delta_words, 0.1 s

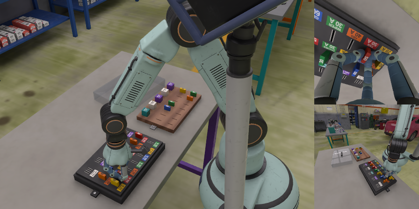R -128 850 699, 1 100 0, -51 0 -86, 4, tips 0 -13 145, 5 7 143, -5 7 143. Base. Camera 904, 0 62 79, 100 0 0

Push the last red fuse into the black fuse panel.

R left 1 tipaway 0 open 5t500497499i503502500m497502500 B500500500
